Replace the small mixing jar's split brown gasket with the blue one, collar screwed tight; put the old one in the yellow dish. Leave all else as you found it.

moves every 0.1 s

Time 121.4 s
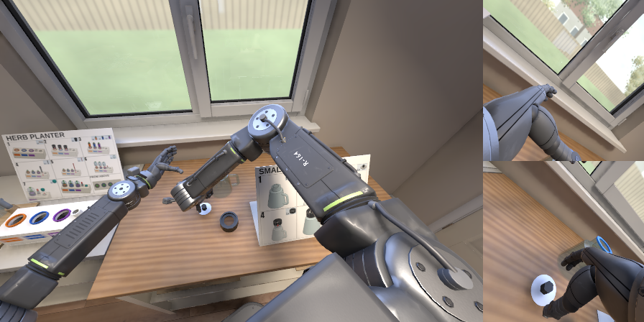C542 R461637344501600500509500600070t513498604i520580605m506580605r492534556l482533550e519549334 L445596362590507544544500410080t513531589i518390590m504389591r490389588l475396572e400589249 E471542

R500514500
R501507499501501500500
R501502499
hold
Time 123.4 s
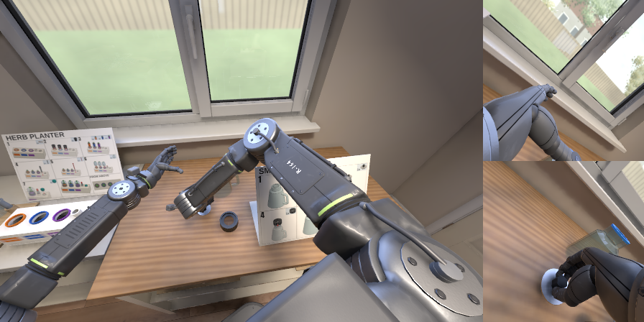C542 R460647344500600499510501599015t513524604i520551605m505551605r492534553l482533548e517557333 L445595362590507544544500410080t513531589i518390590m504389591r490389588l475396572e399589249 E471543

R503479499501498500500r500500498e505482503
R510464499500494500500r500500498l500500498e516471506
R518453500500491500500e528461508
R524444503500489500500t501517495r500500498l500500498e539455508
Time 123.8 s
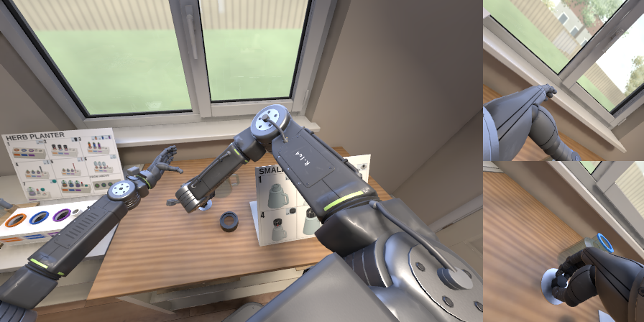C542 R464636344500600500504500600015t513524604i521551605m505551605r492534551l482533546e521549334 L445596362590507544544500410080t513531589i518390590m504389591r490389588l475396572e400589249 E471543

R527440506500488500500e545454505
R526438512499488500500e547455501
R523439519499488500500r500501498l500501499
R518443529500488500500
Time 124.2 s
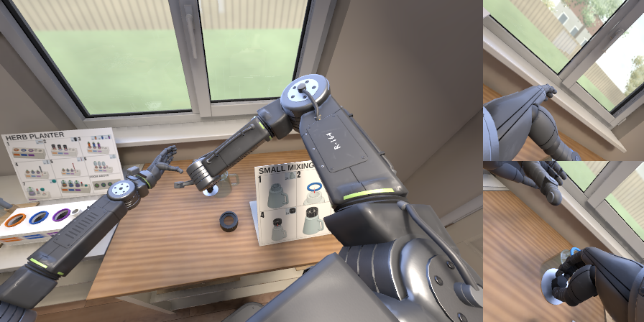C542 R471616349500600500490500600015t512524604i521551605m505551605r492535548l482534544e536534336 L444595362590507544544500410080t513531589i518390590m504389591r490389588l475396572e399589249 E471543

R514449539500488500500
R510461550500488500500e536494498
R507475556500488500500r500501499l500501499e528507501
R506494553500489500500e519523505
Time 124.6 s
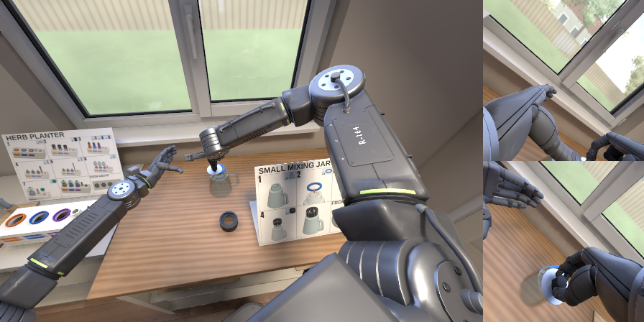C542 R474605364500600499477501597015t512524604i521551605m505551605r492535547l482535543e549530335 L444595362590507544544500410080t513531589i518390590m504389591r490389588l475396572e399589249 E471543

R505510545501490500500e511527506
R504518530501493500500
R502520515501495500500
R501514505
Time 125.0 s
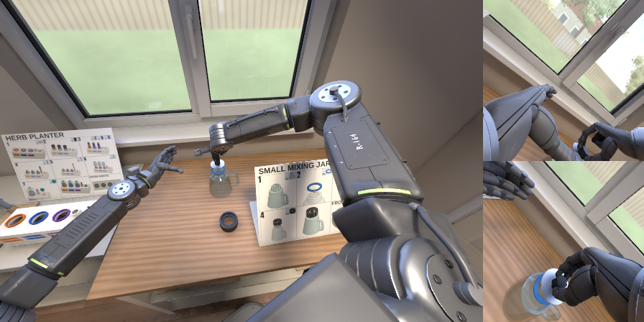C542 R475610374500600499469501595015t512524604i521551605m505551605r492536547l482535543e551537336 L444596362590507544544500410080t513531589i518390590m504389591r490389588l475396572e399589249 E471543

R500507500
hold
hold
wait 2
R500501499
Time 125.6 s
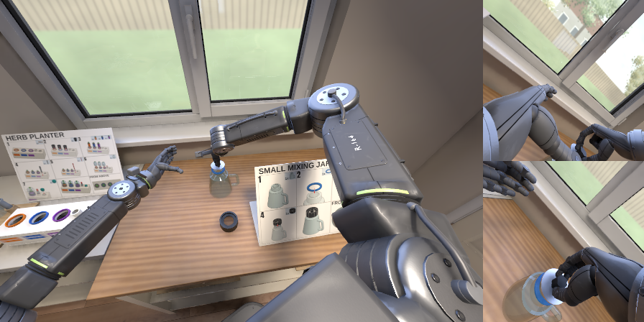C542 R475611374500600500468500595015t512524604i521551605m505551605r492536547l482535543e551538337 L444595362590507544544500410080t513531589i518390590m504389591r490389588l475396572e399589249 E471543

R500502499
R500504499
R500505499
R500506499
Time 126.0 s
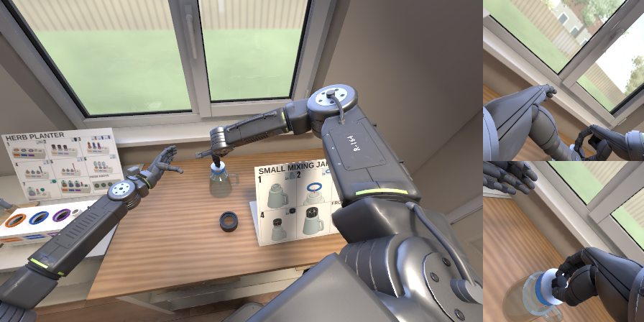C542 R475613374500600500468500595015t512524604i521551605m505551605r492536547l482535543e551539337 L444595362590507544544500410080t513531589i518390590m504389591r490389588l475396572e399589249 E471543

R500507499t503517495i497490497
R500507498
R500507498
R500506498
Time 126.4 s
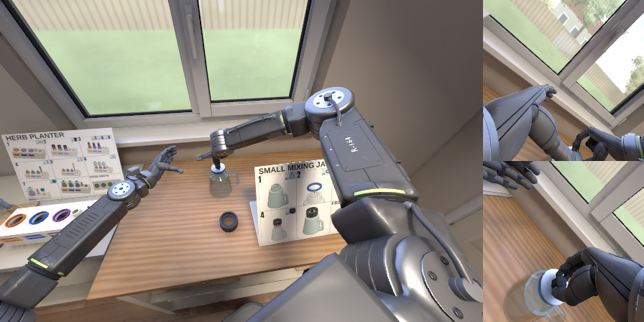C542 R475615374500600500469500595015t513524604i520551605m505551605r492536547l482535543e551540337 L444595362590507544544500410080t513531589i518390590m504389591r490389588l475396572e399589249 E471543

R500505499
hold
hold
hold
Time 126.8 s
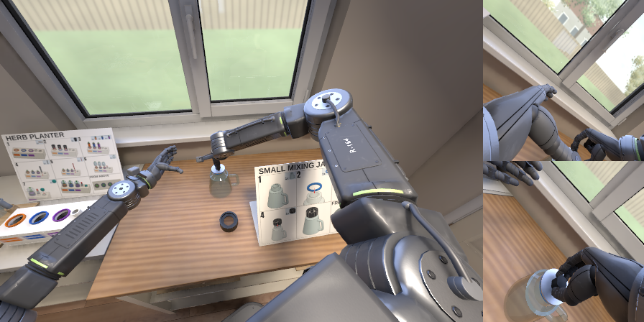C542 R475617374500600500468500595015t513524604i520551606m505551605r492536547l482535543e550541337 L444595362590507544544500410080t513531589i518390590m504389591r490389588l475396572e399589249 E471543

Rt501511497i499494498m500495498
Rt500502500i500499500m500499500
Rt500499500i500501500m500501500
R501498498t500499500i500502500m500502500
R501488498t500498500i500502500m500502500
R501477496500499500500t500498500i500502500m500502500
R502465483500496500500t500493500i500508500m500508500r500500501l500499502e511479495
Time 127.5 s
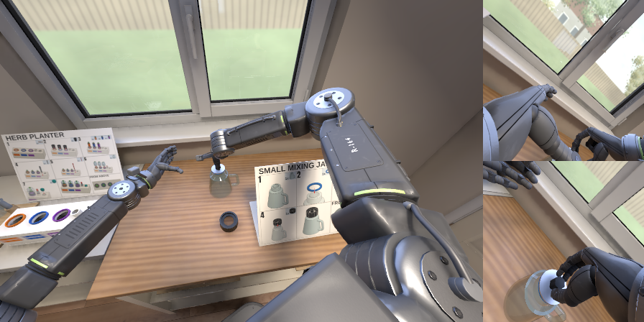C542 R475614374500600500468500595021t513521605i520554606m505554605r492536547l482535543e551540337 L444596362590507544544500410080t513531589i518390590m504389591r490389588l475396572e399589249 E471543

R503461467500494500500t500489500i500513500m500513500r500499503l500498503
R504470449500492500500t500485500i500517500m500517500r500497504l501498505
R505486437500492500500t500483500i500517500m500517500r500499505l500500503
R506507432500493500500t500482500i500517500m500517500l500500503e508501499
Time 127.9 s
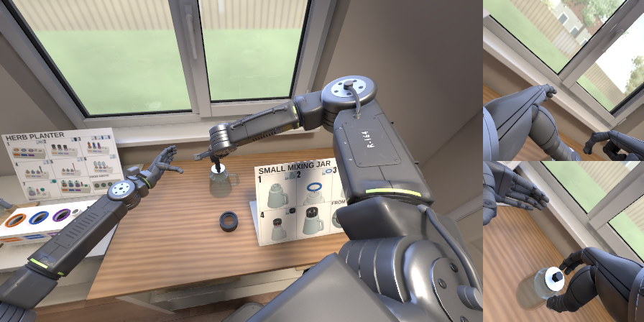C542 R476604361500600500461500592054t513505605i520572606m505572606r492534551l482533547e557534335 L444595362590507544544500410080t513531589i518390590m504389591r490389588l475396572e399589249 E471543

R507524434500494500500t500484499i500515499m500517500r500501503e500508502
R509539440499494500500i500510498r500500502e493518504
R512550447499494500500i500505498l500500501e493526506
R517557455499495500500m500502499r500500501
